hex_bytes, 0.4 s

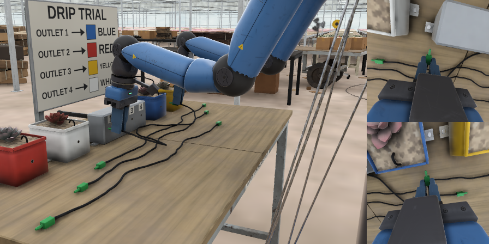R -20 278 1387, -14 99 6, 40 0 91, 12. L -183 283 1016, -14 99 7, 40 0 92, 12. Base. Camera 1144, 0 25 97, 100 -1 0

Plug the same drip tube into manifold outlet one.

8486CE85D800800800FF0843922860800800800FFF800800800
